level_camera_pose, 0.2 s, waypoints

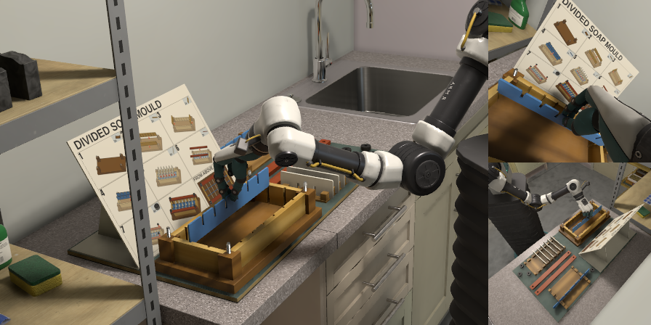R -67 692 1468, -8 99 8, -81 -11 58, 0, tips 15 40 125, 24 53 126, 7 54 125, -10 43 56, -22 42 50. Base. Camera 815, -2 39 92, 100 6 0
R483673617492599508419489558000t500500500i500500500m500500500r500500500l500500500 B500500500

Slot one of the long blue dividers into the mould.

R483673617492599507419489558000t504517494i497490496m499493496l501499501
